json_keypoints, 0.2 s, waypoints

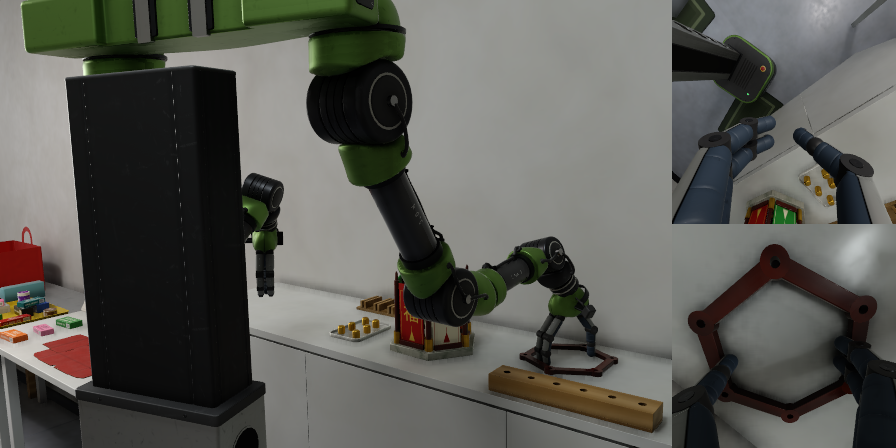R 626 -470 17, 0 0 -100, -68 73 0, 106, tips 0 -61 147, 12 63 147, -12 62 148. L 437 178 160, -9 -2 -100, 87 49 -9, 19, tips 0 19 145, 12 -18 147, -12 -18 146. Base. Camera -794 -595 509, 89 43 -14, 43 -90 -3
{"right": {"points": [626.2, -470.2, 136.8, 669.1, -516.8, 16.9, 583.3, -424.2, 16.6], "thumb": [0.0, -60.8, 147.0], "index": [11.5, 62.5, 147.4], "middle": [-11.5, 62.4, 148.0]}, "left": {"points": [447.3, 180.8, 279.3, 453.5, 187.4, 158.0, 419.5, 168.3, 161.6], "thumb": [0.0, 18.8, 145.3], "index": [11.5, -17.5, 146.8], "middle": [-11.5, -17.6, 146.3]}, "base": [0.0, 0.0, 0.000]}

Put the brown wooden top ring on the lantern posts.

{"right": {"points": [625.6, -471.4, 171.0, 675.2, -524.3, 50.9, 576.7, -417.6, 51.0], "thumb": [0.0, -80.2, 140.2], "index": [11.5, 73.3, 143.9], "middle": [-11.5, 79.2, 141.8]}, "left": {"points": [447.4, 179.9, 279.4, 453.9, 187.0, 158.1, 419.6, 167.7, 161.6], "thumb": [0.0, 18.9, 145.1], "index": [11.5, -17.6, 146.2], "middle": [-11.5, -17.7, 146.3]}, "base": [0.1, 0.4, 0.000]}
